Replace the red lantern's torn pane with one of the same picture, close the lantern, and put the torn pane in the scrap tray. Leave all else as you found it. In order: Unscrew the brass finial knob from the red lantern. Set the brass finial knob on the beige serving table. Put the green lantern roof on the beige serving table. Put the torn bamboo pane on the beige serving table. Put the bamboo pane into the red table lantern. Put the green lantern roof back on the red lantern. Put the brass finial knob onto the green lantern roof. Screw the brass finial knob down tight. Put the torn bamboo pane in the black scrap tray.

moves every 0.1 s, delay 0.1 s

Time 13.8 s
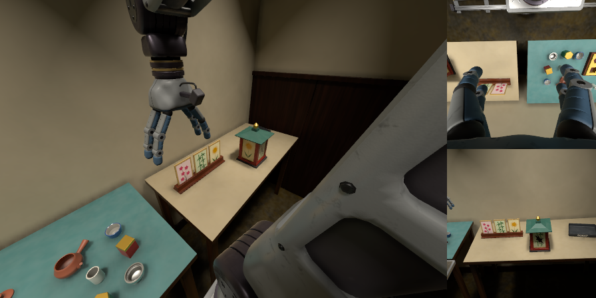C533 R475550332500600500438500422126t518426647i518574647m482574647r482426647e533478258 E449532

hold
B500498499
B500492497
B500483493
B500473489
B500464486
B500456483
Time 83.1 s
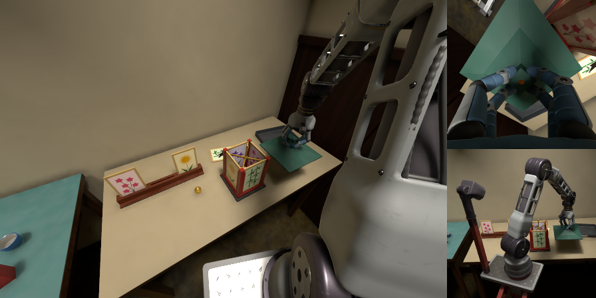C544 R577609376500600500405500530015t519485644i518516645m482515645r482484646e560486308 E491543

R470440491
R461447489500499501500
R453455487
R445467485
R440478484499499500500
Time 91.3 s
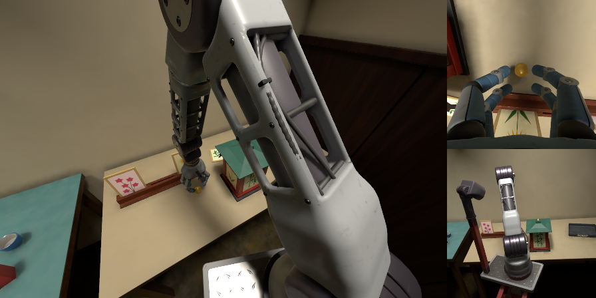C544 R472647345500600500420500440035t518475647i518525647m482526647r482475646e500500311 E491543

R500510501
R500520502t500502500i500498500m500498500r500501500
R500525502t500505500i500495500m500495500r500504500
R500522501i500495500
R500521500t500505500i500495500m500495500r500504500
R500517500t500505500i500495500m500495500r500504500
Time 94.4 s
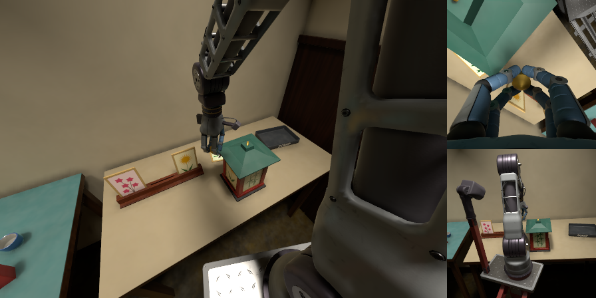C544 R498595353499600500476499403001t519492645i518509645m482509645r482492646e534476284 E491543

R558483516500484499500
R555490515500487499500
R543500512500491499500
R528509508500495499500
R512511504
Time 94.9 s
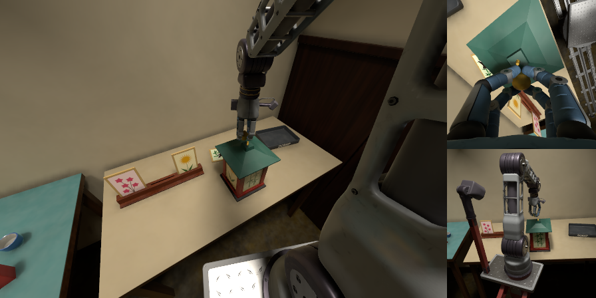C544 R524589360499600500499500400001t519492645i518509645m482509645r482492646e541475283 E491543

R504507502
hold
hold
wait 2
R499501500
R499503500
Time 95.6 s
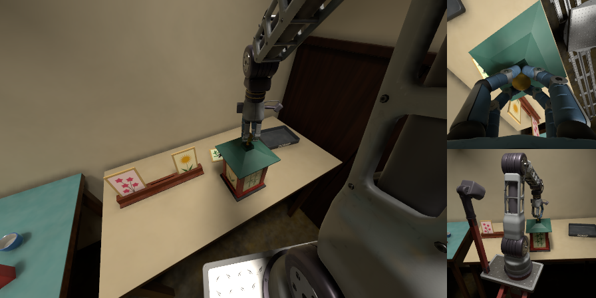C544 R526592361500600500500500400001t519492645i518509645m482509645r482492646e541475284 E491543

R499505500
R500506500501500501500
R500506500
R500506500
R500506500
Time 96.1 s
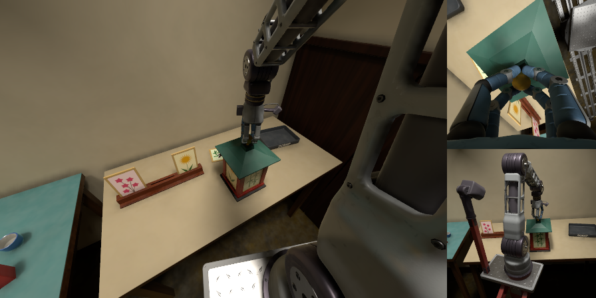C544 R525595361499600501500501400001t519492645i518509645m482509645r482492646e541476286 E491543

R500505500
hold
hold
hold
R500500500500523500500
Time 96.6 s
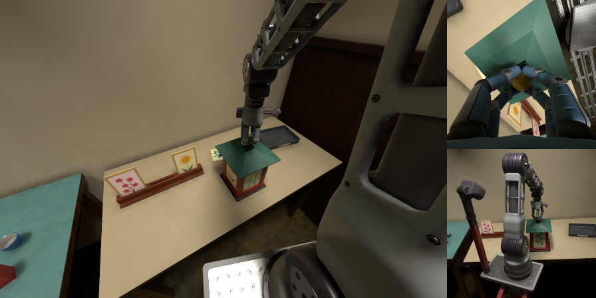C544 R525596361499600501500501400001t519492645i518509645m482509645r482492646e540476287 E491543

R500500500500546500500t499508497i500487494m500486494r500515492
R500500500499559500500t499509496i500486493m500486493
R499500500499560500500i500485493m500485493r500515492
R499500500500561501500t499509496
R499500500500561501500
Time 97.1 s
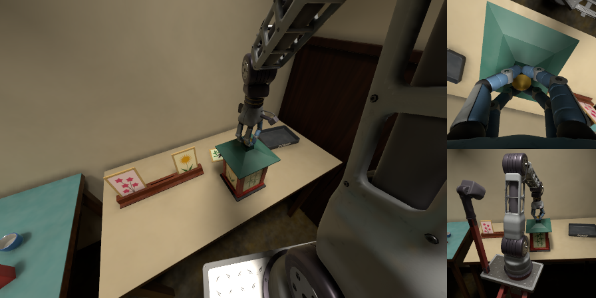C544 R525596361500600500427500432000t519492645i518508645m482508645r482493645e540476287 E491543

R500500500500561501500
R500500501499561500500
R500500501500561500500
R500500501500561500500
R500500500500561501500
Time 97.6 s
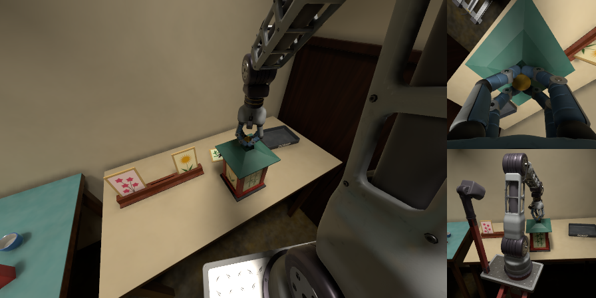C544 R525596361500600500408500540000t519492645i518508645m482507645r482493645e540476287 E491543

R500500501500561501500
R500500501500561501500
R500500501500561500500
R500500500500561500500
R500500500500560501500
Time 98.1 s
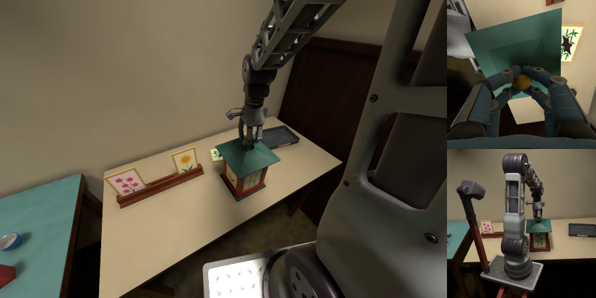C544 R526597361500600500490500600000t519492645i518507644m482507645r482493645e540476287 E491543

R500500501500560501500
R500500501500561501500
R500500500500561500500
R500500500500561500500
R500500500500561500500
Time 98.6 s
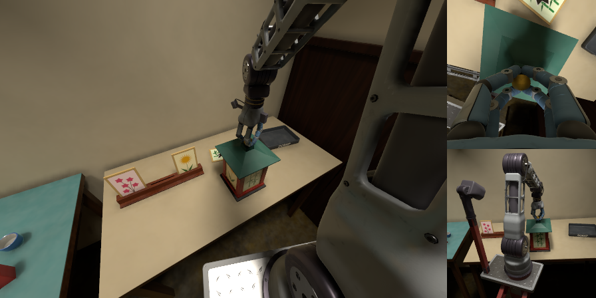C544 R526597361500600500581500558000t519492645i518507645m482507645r482493645e540476287 E491543

R500500500500561501500
R500500500500561501500
R500500500500561500500
R500500500500561500500
R500500500500560500500i500486494
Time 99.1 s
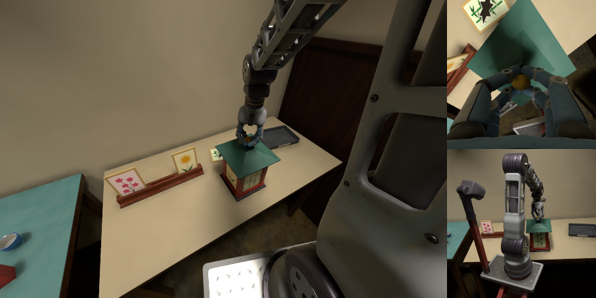C544 R526597361500600500590500457000t519492645i518507645m482507645r482493645e540476287 E491543

R500500500500561500500t499504498i500492497m500493496r500509496
R500500500500556500500t499494500i500505500m500505500r500496499
R500500500500534500500t499487501i500513501m500513501r500487501
R500500501500505500500t499486502i500515502m500514502r500485502
R500499501500472500500t499487502i500514502m500514502r500485502
